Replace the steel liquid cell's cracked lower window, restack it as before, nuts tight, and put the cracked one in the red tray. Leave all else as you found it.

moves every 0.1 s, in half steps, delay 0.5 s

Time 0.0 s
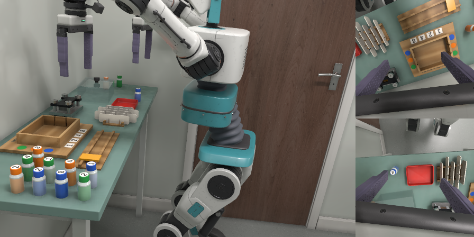C520 R467559589500600500474500403128e503502655 L423558505500600500474500404128e474494450

hold
B496500499
B485500498
B470500496
B457500494
B448500492
B443501491
B442501491
B446500492
B454500493
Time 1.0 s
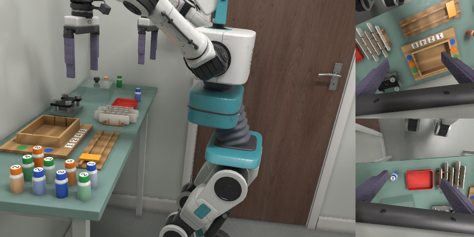C520 R476559588500600500473500404128e510502653 L431558504500600500473500404128e479494448

B465500495
B479500497
B492500499
B500500505
B502500513
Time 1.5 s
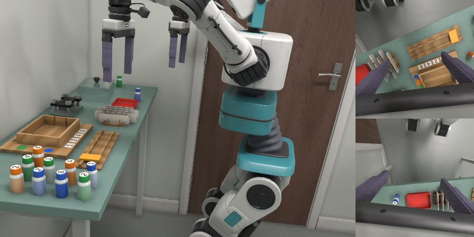C520 R508558581500600500470500405128e543502646 L460557499500600500470500405128e506494442

B501500522
B500500530
R500500498 L500500498 B499500538
L500500498 B499500546
B500500553
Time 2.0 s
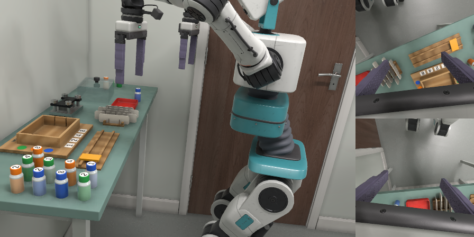C520 R515559579500600500470500405128e553502643 L467558497500600500469500405128e515494439

B500500559
B500500564
L502500498 B500500569
R500500498 B500500573
B500500576
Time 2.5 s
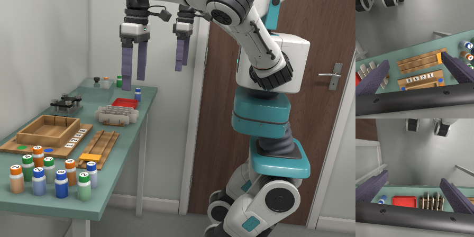C520 R509559569500600500482500402128e539502637 L473558481500600500482500402128e528494430

B500500579
L500500500 B500500580
B500500580
B500500579
B500500577
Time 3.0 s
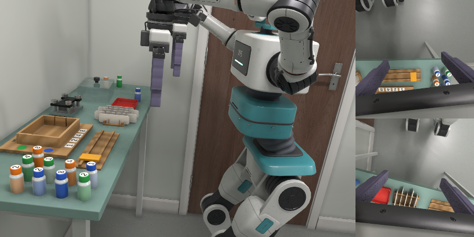C520 R503559543500600500511500401128e515502619 L493558448500600500510500401128e556494416

B500500574
B500500571
B500500567
B500500562
B500500556
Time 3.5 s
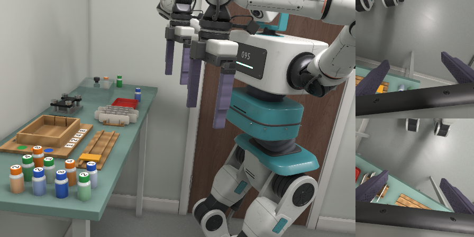C520 R504559514500600500541500409128e492502590 L524558421500600500540500409128e594494409

B500500549
L498500500 B500500542
B500500535
R498500502 L498500502 B500500527
B500500518
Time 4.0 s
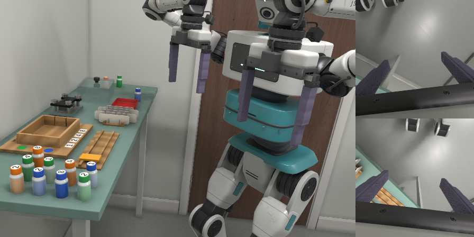C520 R513559491500600500563500422128e481502560 L555558406500600500563500422128e627494414

L498500502 B500500509
L498500500
hold
hold
hold
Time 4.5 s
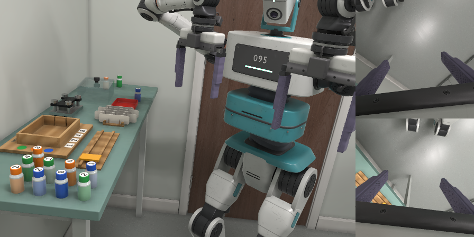C520 R519559480500600500573500432128e478502542 L573558402500600500573500432128e645494420

R477500516500510500474
R449500532500522500500
R428502544500536500500
R417502554500548500500
R409504559502554500500e481516589
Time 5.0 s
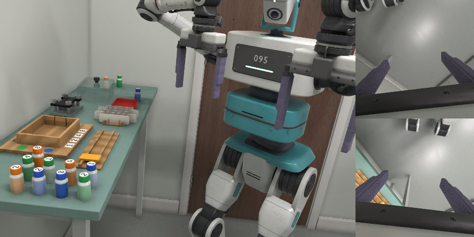C520 R519559479500600500574500432128e478502541 L574558401500600500574500432128e647494421

R403506562502554500500e487518589
R401506562500554500500e489526585
R401508562500554502500e494528580
R401510564502554502500e498530570
R403510564502554500500e503530564
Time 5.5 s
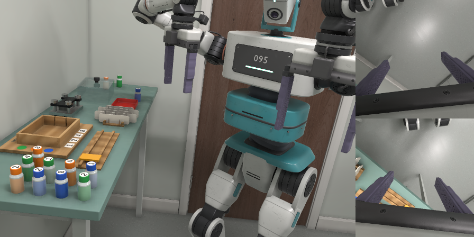C520 R502559490500600499549499413102e472506555 L574558401500600500574500432128e647494421

R403512562502554500500e505528559
R401514562502554502500e506526549
R401516562502554502500e507526543
R401518562502554502500e507522537
R401522562502554502500
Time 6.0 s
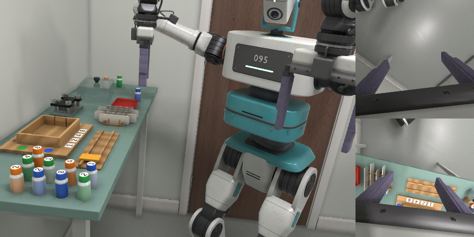C520 R475561508500600500498500400102e470513579 L574558401500600500574500432128e647494421

R403524560500554502500
R403526560500554502500
R401528560502554502500
R403532558502554502500
R405538559502554502500
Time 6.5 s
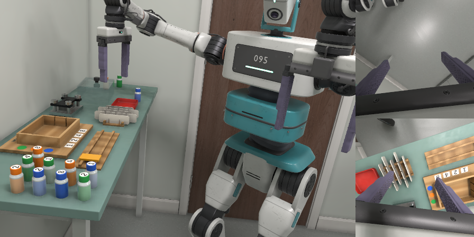C520 R450565524501600500452500412102e472521592 L574558401500600500574500432128e647494421

R405544557502554504500
R409550553502554504500e490500473
R418562548500554502500
R431568539500552502500
R454560522502540504500
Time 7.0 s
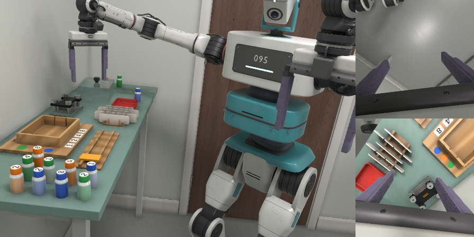C520 R421574544501600500412501453102e472525595 L574558401500600500574500432128e647494421

R477544508502524504500
R492524499500512502500
hold
hold
hold
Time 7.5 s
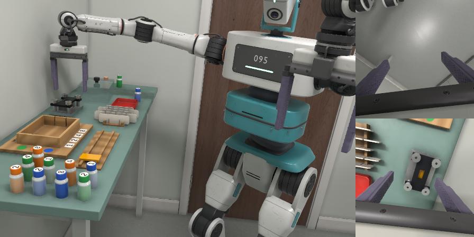C520 R400590558502600500400502503102e469527587 L574558401500600500574500432128e647494421

hold
hold
hold
R494506498
R488512495
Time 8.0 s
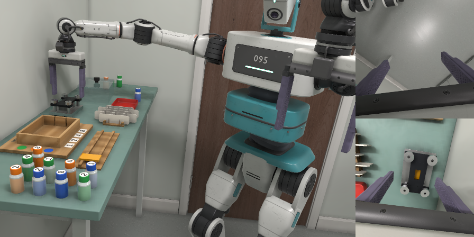C520 R398594558500600500401500511102e468529585 L574558401500600500574500432128e647494421

R490524495500502500500
R496534500
R500540502
R500542500
R500540500
R500538500
R500528500
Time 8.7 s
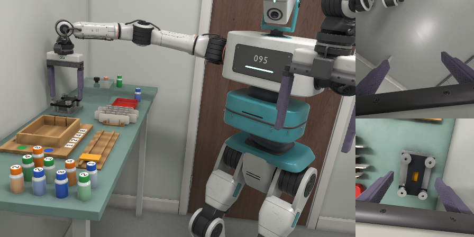C520 R397597557501600500401501511102e467530582 L574558401500600500574500432128e647494421

R500518500500500502460
R498508498500500502460
R500502500500500500460
R500500500500500500460
R500500500500500500490
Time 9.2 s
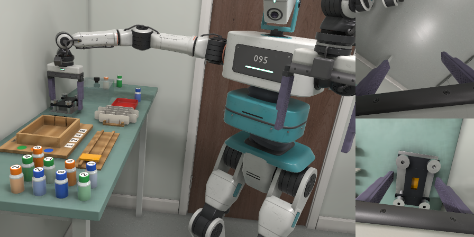C520 R397609558500600500401500512102e467535582 L574558401500600500574500432128e647494421

R500500500500500500490
R500500500500500500490
hold
hold
hold
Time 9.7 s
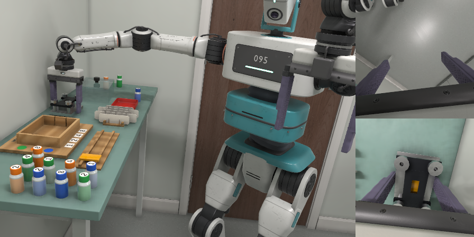C520 R396611557500600500401500511090e467535582 L574558401500600500574500432128e647494421

hold
R500494500
R500490500
R500486500
R500482500
R500480498
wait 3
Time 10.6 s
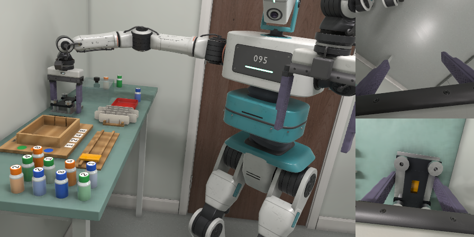C520 R396611557500600500401500511090e467535583 L574558401500600500574500432128e647494421

R513480487500498500500
R526472474
R535472465500496500500
R541472463500494500500
R543480459498494500500
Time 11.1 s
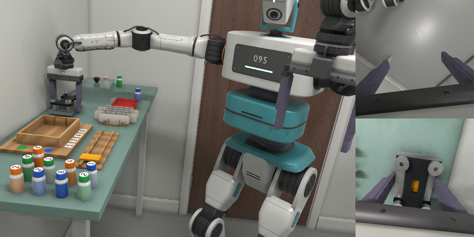C520 R396610558500600500401500512090e467535583 L574558401500600500574500432128e647494421

R541490459498496500500
R537504465500496500500e502496506
R528510472e500498502
R517510485
R506516496498500500510
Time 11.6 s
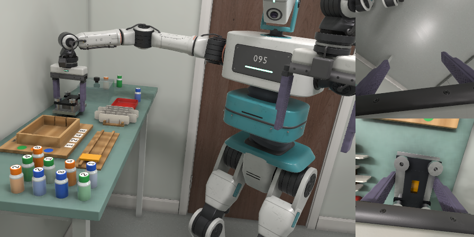C520 R403607551500600501400500508090e469533588 L574558401500600500574500432128e647494421

R502508500500500500509
R502498500
hold
hold
hold
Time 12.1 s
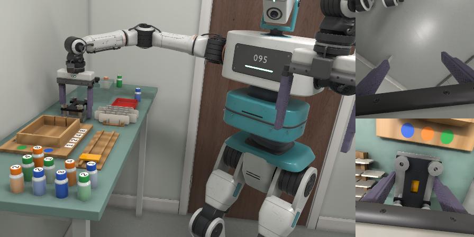C520 R411610542500600500400500506090e469533590 L574558401500600500574500432128e647494421

hold
hold
hold
R500488500
R500476500
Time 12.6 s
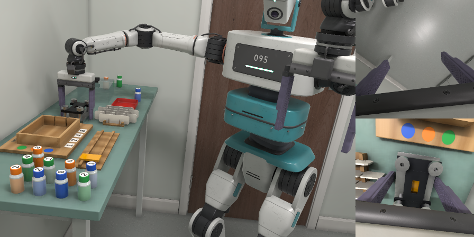C520 R411611542500600500400500506099e469533590 L574558401500600500574500432128e647494421

R500466500
R500464500
R500464500
R500464500
R500464500
R500466500500506500460
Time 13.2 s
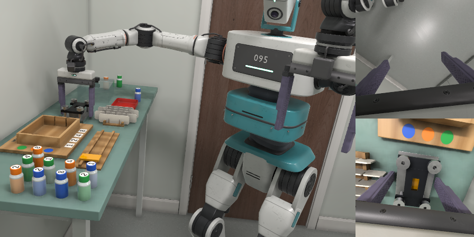C520 R412607542500600500400500506099e469533590 L574558401500600500574500432128e647494421

R498476502500540500460e500484496
R498486504500578500460
R496490506500602500500
R495492512500612500500
R491492515500614500460
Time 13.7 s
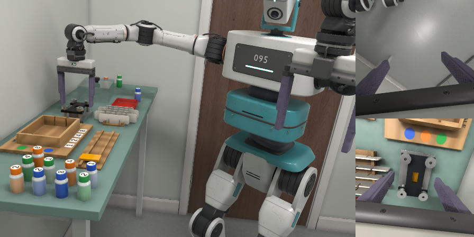C520 R412597542499600500400499506099e470531590 L574558401500600500574500432128e647494421

R488494519500614500476
R488496523500614500500
R488498525500616500500
R488500523500616500500e502494504
R488502519500614500500
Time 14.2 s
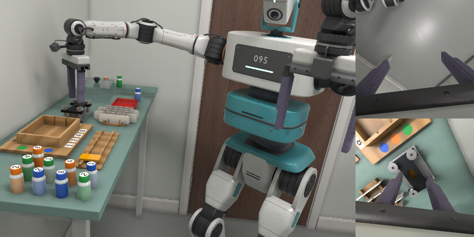C520 R410593544500600500438500579059e470529590 L574558401500600500574500432128e647494421

R489502515502614500500
R493504515502616500500
R495504512500616500500
R495504510500614500500
R496504506502606500500
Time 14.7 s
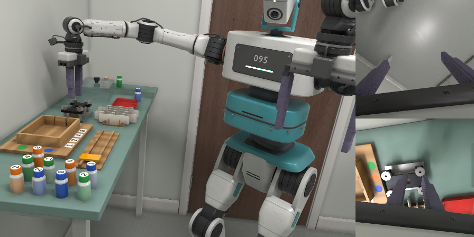C520 R407593551500600500543500590034e470529591 L574557402500600500574500432128e647494421

R498504502502592500500e502492498
R500502500500556500500
hold
R500500500500502500500
hold
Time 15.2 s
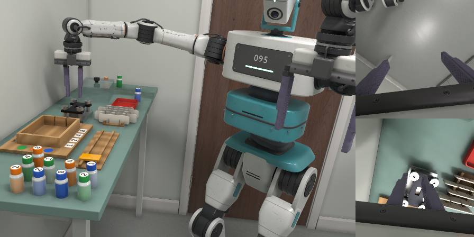C520 R405594554500600500600500503034e470529592 L574558402500600500574500432128e647494421

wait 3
R500514500
R500526500
R500524500
R498516500500500500466
R500510500
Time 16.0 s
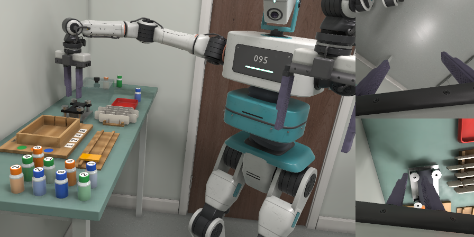C520 R405594554500600500595500469034e470528591 L574558401500600500574500432128e647494421

hold
R500502500
hold
hold
hold
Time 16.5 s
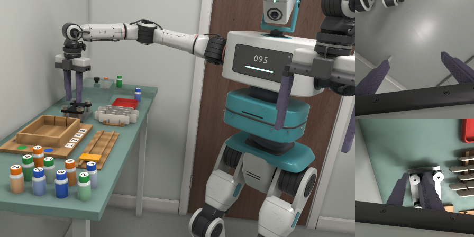C520 R405599554500600500595500469034e470530591 L574558401500600500574500432128e647494421

hold
R500500500500452500500
R500500500500404500500
R500500500500388500500
R500500500500386500500
R500500500500386500500
R500500500500388500500
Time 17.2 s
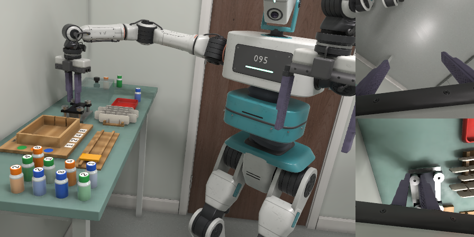C520 R405600554500600500595500469023e470530591 L574558401500600500574500432128e647494421

R500500500500386498500e502494498
R500500500500386498500
R500500500500386498500
R500500500500386500500
R500500500500388500500
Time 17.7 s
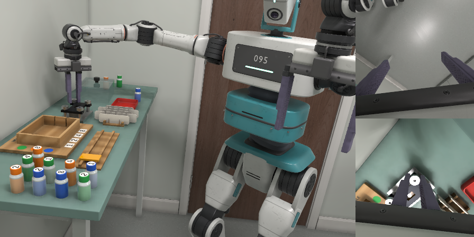C520 R405599554500600500583500556023e470531592 L574558401500600500574500432128e647494421

R500500500500388500500
R500500500500386500500
R500500500500386500500
R500500500500386498500e500494496
R500500500500386498500
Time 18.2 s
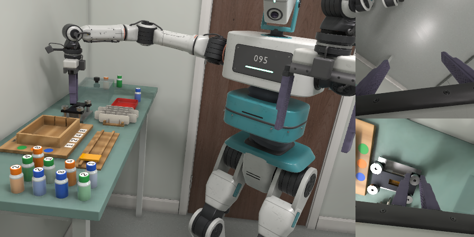C520 R405599554500600500489500599023e470531592 L574558401500600500574500432128e647494421

R500500500500386500500
R500500500500386500500
R500500500500386498500
R500500500500388498500
R500500500500388500500
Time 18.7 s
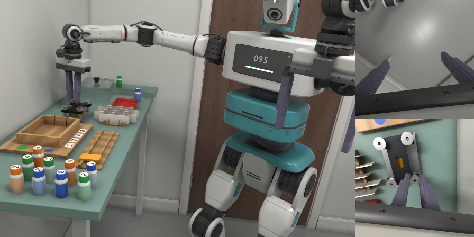C520 R405599554500600500403500526023e470531592 L574558401500600500574500432128e647494421

R500500500500386500500e500496500
R500500500500386500500
R500500500500394500510
R500500500500434500500
hold
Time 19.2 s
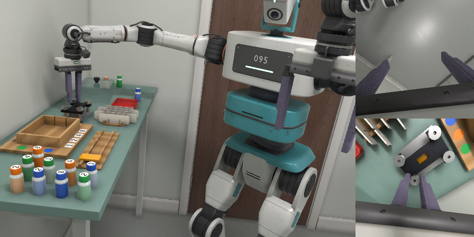C520 R405599554500600500432500426023e470532592 L574558401500600500574500432128e647494421

hold
R500500500500508500500
R500500500500550500500
R500500500500594500500
R500500500500612500500
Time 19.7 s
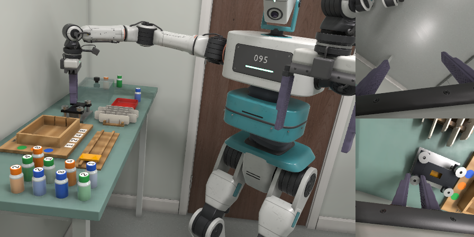C520 R405599554500600500517500401023e470532592 L574558401500600500574500432128e647494421

R500500500500616500500e500492498
R500500500500618500500
R500498500500616500500
R500500500500616500500
R500502500500616500500
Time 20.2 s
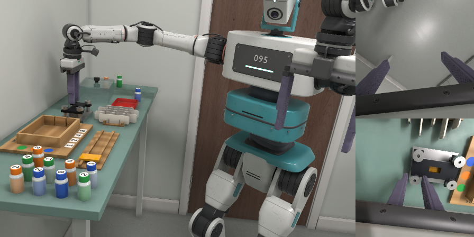C520 R405599554500600500494500400033e470532592 L574558401500600500574500432128e647494421

R500502500500616500500
R500500500500618500500
R500498500500618500500e498494498
R500500500500616500500
R500500498500616502500
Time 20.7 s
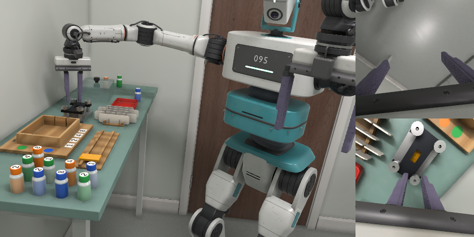C520 R405599554500600500408500461033e470531592 L574558401500600500574500432128e647494421

R500500500500616500500
R500500500500616500500
R500500500500616500500
R500500500500616500500e498494498
R500500500502618500500
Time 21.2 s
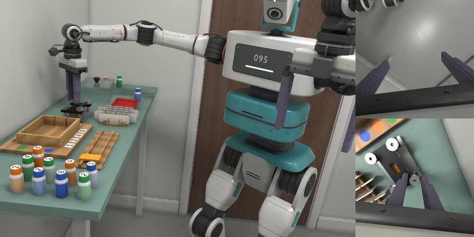C520 R405599554500600500433500574033e470531591 L574558401500600500574500432128e647493421

R500498500502618500500
R500500500500616500500
R500502500500616500500
R500500500500614500500
R500500500500598500500e502492500
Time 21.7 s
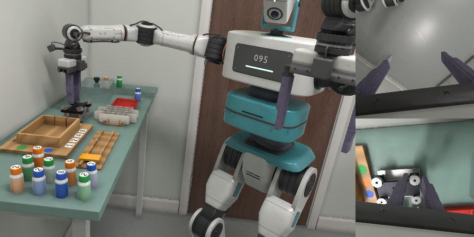C520 R405599554500600500538500593033e470531592 L574558401500600500574500432128e647494421

R500500500500578500467
R500498500500546500500
R500500500500518500500
hold
hold
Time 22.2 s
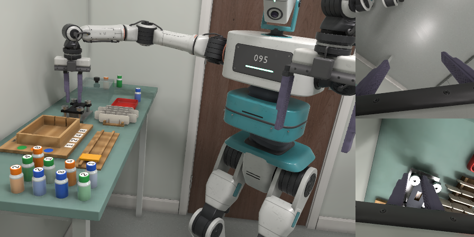C520 R405599554500600500600500507033e470531592 L574558401500600500574500432128e647494421

hold
hold
R500500500500452500500
R500500500500402500500
R500500500500388500500
